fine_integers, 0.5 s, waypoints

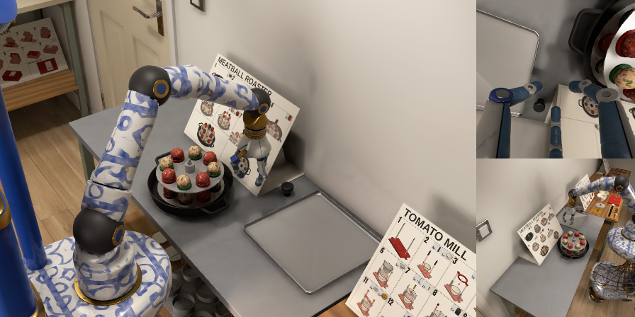R 567 103 124, 1 4 -100, 21 98 4, 49, tips 0 -32 146, 28 16 146, -28 16 146. Base. Camera -262 -990 1235, 46 65 -61, 82 -58 0
56685,10289,12375,3314,31198,563,4901,0,-3231,14622,2835,1622,14626,-2805,1650,14624,0,0,0

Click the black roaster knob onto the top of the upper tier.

66300,8325,8816,197,31079,852,4890,0,-3150,14619,2849,1620,14620,-2733,1603,14616,2,0,-1
